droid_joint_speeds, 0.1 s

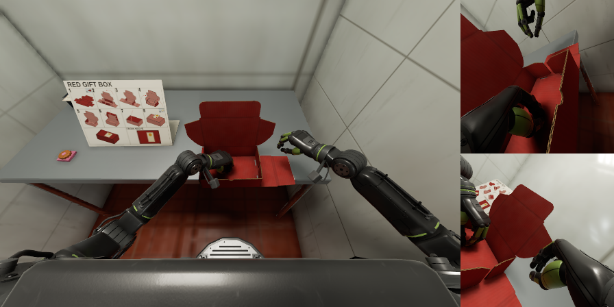R joints 4 56 -17 119 58 -28 -4, 471 -207 935, 43 31 -85, 69 49 53, 3, tips 15 38 125, 24 55 125, 6 55 125, -10 40 66, -22 39 60. L joints 19 21 -39 107 34 -60 -6, 437 15 819, 11 -13 -99, -64 75 -17, 1, tips 15 -39 124, 23 -55 125, 6 -55 125, -10 -40 66, -22 -39 59. Torso joints 446. Base. Head 0 54. Camera 93 -2 1406, 59 0 -80, 0 -100 0

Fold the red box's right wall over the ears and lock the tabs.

[0.03, -0.01, -0.02, -0.02, 0.02, -0.01, -0.01, 0.97, 0.000, 0.000, 0.000, 0.000, 0.000, 0.000, 0.000, 0.000, 0.000, 0.000, 0.000, 0.000, 0.000, 0.000, 0.000, 0.00, 0.00, 0.00, 0.00, 0.01, 0.00, 0.00, 0.85, 0.004, 0.006, 0.011, 0.000, 0.000, 0.000, 0.000, 0.000, 0.000, 0.000, 0.000, 0.000, 0.000, 0.000, 0.000, 0.000, 0.000, 0.000, 0.00, 0.00, 0.00]
